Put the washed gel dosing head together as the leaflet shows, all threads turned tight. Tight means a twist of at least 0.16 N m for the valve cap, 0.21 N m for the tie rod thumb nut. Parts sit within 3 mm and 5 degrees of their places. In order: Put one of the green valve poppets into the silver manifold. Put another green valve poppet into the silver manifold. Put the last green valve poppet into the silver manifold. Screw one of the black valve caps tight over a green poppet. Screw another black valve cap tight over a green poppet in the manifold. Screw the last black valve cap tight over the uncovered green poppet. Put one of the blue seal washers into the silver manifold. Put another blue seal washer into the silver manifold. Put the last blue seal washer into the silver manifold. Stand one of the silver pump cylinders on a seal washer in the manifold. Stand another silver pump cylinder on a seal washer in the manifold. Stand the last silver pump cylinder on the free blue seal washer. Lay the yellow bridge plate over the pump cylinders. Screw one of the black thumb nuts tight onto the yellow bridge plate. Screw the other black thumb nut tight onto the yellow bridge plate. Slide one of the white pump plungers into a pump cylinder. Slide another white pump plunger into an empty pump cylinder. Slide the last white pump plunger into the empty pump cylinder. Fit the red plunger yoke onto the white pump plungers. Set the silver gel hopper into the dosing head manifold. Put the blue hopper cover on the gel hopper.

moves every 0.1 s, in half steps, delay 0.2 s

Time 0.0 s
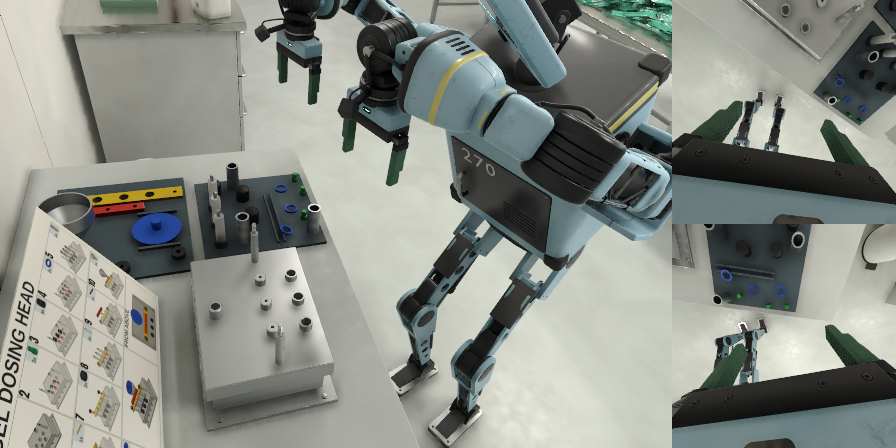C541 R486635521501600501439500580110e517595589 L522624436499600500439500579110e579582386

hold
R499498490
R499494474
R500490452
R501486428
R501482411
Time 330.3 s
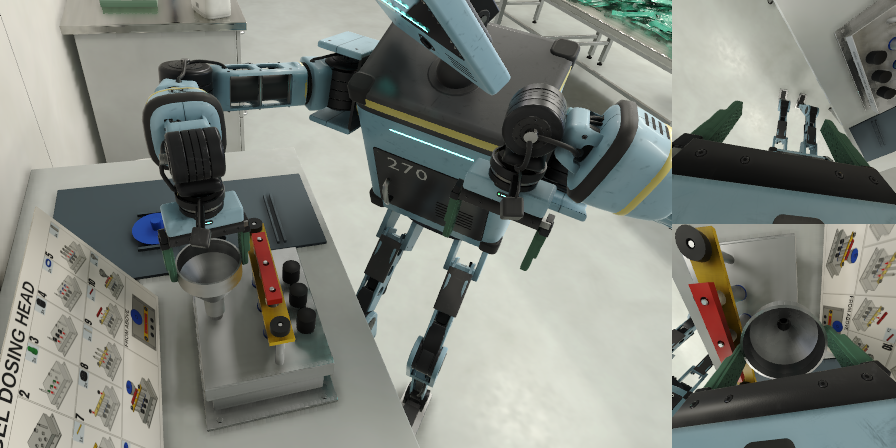C541 R458653393500600500409500459103e437610466 L563624386500600500415500552110e634589363

R500508500
R500506500
R500506500
R500506500
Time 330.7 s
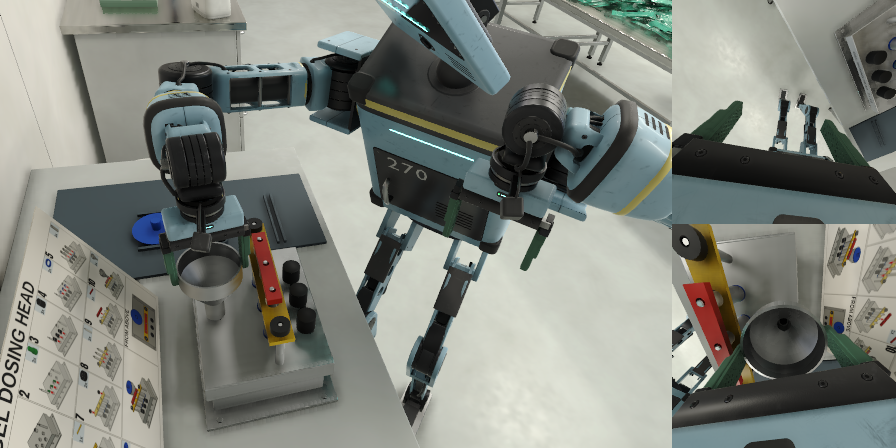C541 R458654393500600500409500459103e437611466 L563624386500600500415500552110e634589363

hold
hold
hold
R500500500500500500510
hold
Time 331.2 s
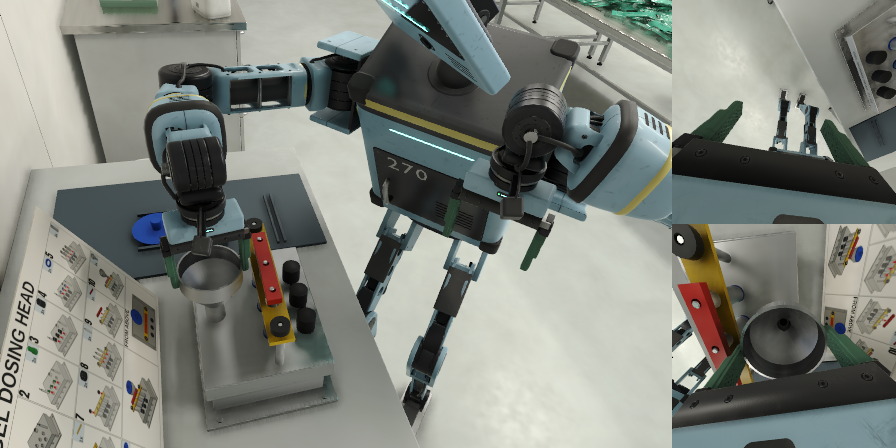C541 R458656393500600500409500459103e437612466 L563624386500600500415500552110e634589363

hold
hold
R500490500
R500470500
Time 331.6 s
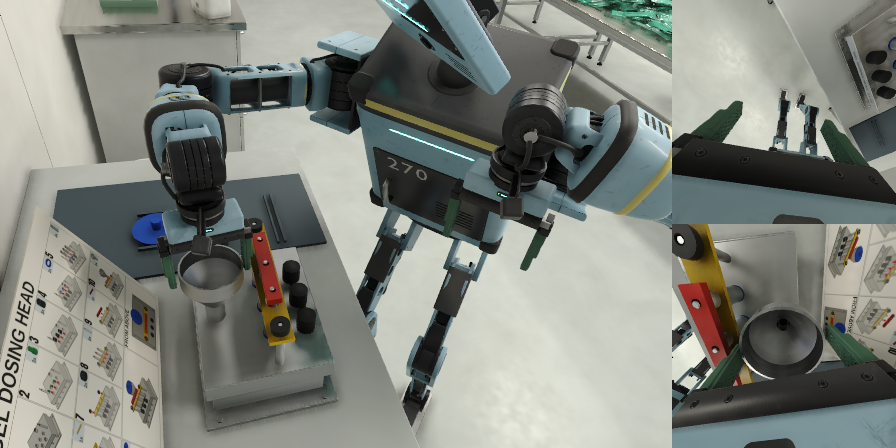C541 R458655393500600500409500459110e437612466 L563624386500600500415500552110e634589363

R490456517e496472514
R472454545
R455468571500500500489
R442494587
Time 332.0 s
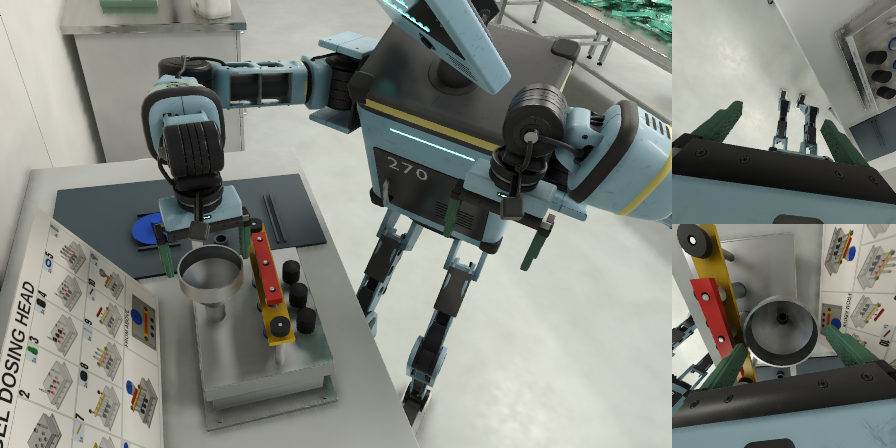C541 R454647399500600500409500459110e435608470 L563624385500600500415500552110e634589363

R440514593500500500484
R439524595
R442528591500500500490
R440530591e489512601
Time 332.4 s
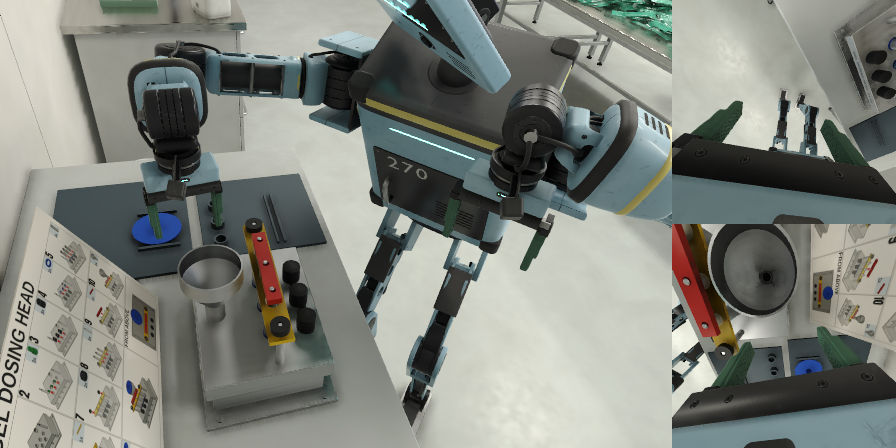C541 R441650419500600500409500459082e429611491 L563624386500600500415500552110e634589363

R440532589502502500489
R442532589
R442536589500500500490
R442542589
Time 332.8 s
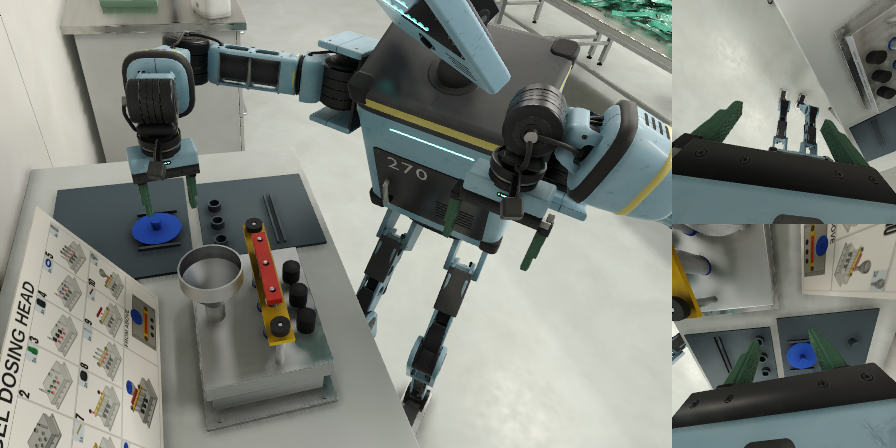C541 R429657438500600500409500459061e427614512 L563624386500600500415500552110e634589363

R442548587500500502489
R447552582
R450564576502500500489
R455576567
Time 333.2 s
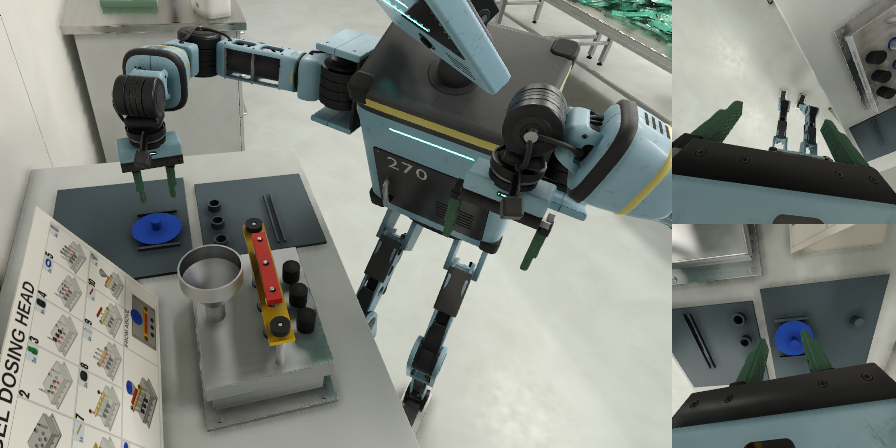C541 R418666454500600499409500459047e431618531 L563624386500600500415500552110e634589363

R465580552
R478576533
R490558515
R498540504
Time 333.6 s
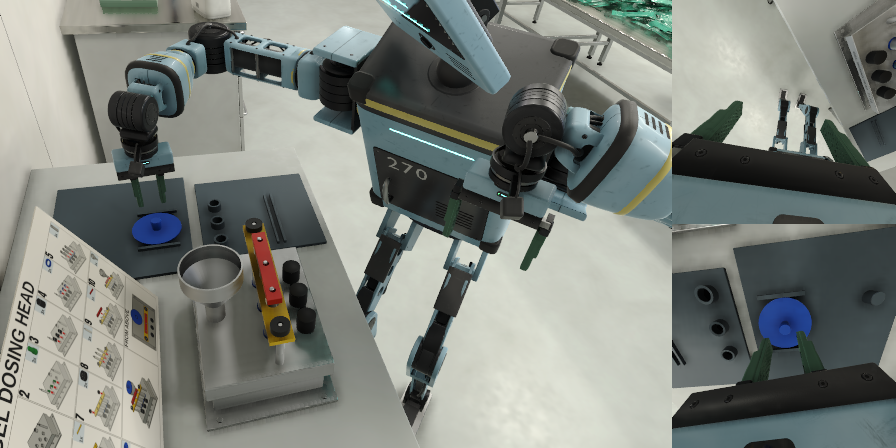C541 R411684466501600500409501459036e434620539 L563624386500600500415500552110e634589363

R500522500
R500512500
R500506500
hold
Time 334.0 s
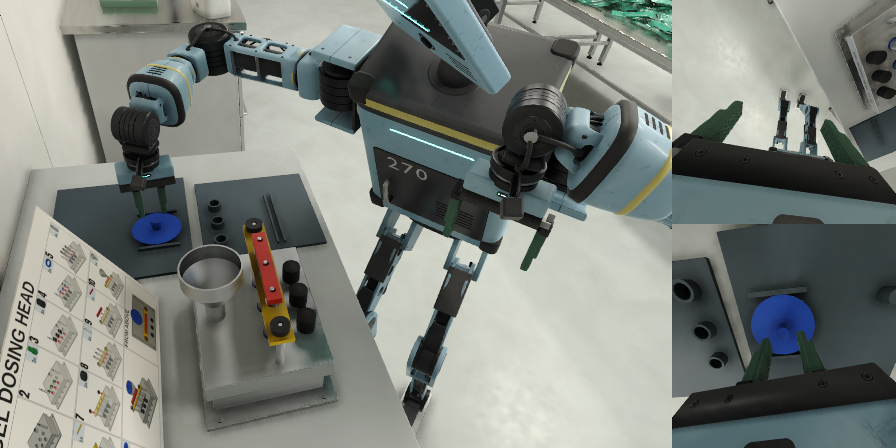C541 R411688467500600500409500459036e434620539 L563624386500600500415500552110e634589363

hold
hold
R502512498
R504526499
R502536498
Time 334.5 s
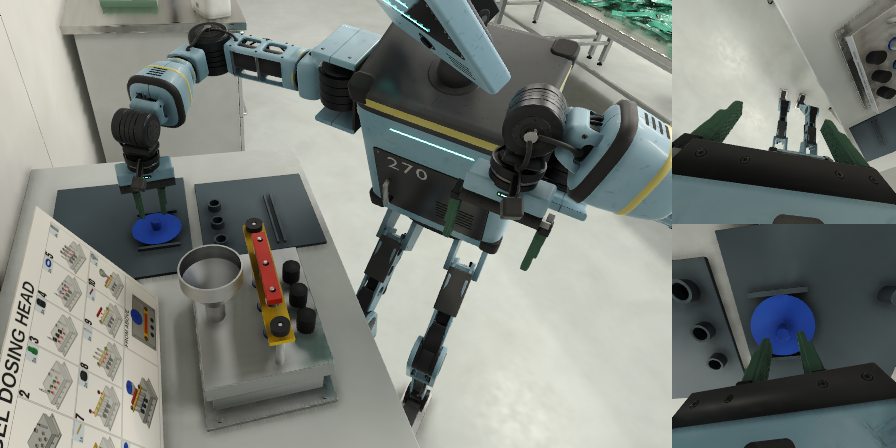C541 R411689466500600500409500459036e434620539 L563624386500600500415500552110e634589363

R500536500
R500528500
R500518500
R500508500
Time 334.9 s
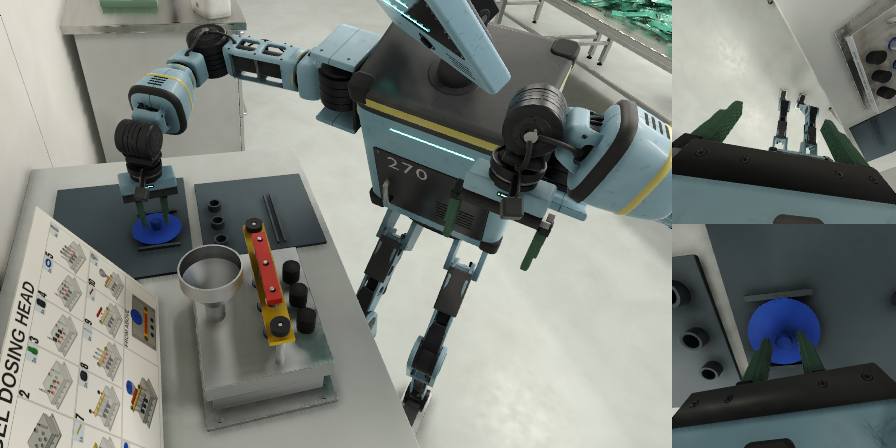C541 R411697466501600500409501459036e434622538 L563624386500600500415500552110e634589363

hold
hold
R500500500500500502479
hold
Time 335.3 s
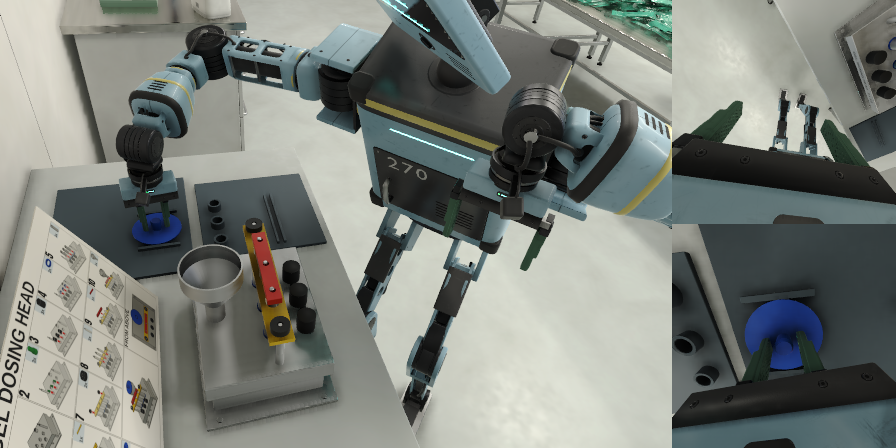C541 R411698466500600500409500459036e434622537 L563624386500600500415500552110e634589363

hold
hold
hold
hold
R500500500500500500490
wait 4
R500480500
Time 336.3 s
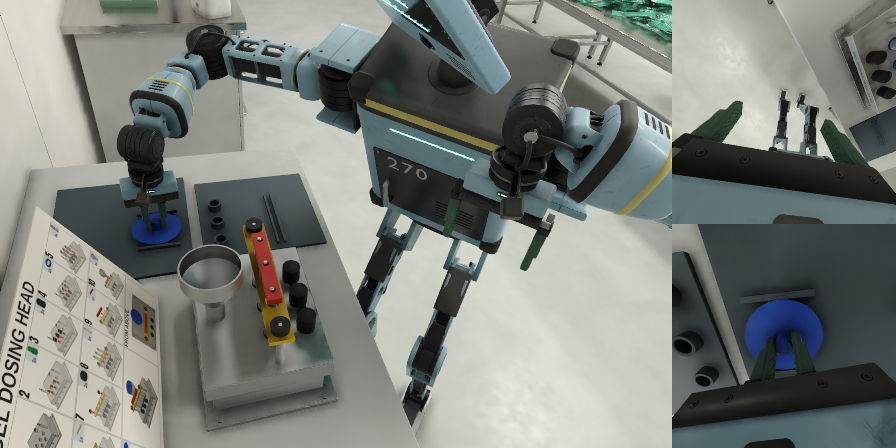C541 R411698466500600500409500459023e434622538 L563624386500600500415500552110e634589363

R502456498
R505426495
R507406489
R515396480500500498500
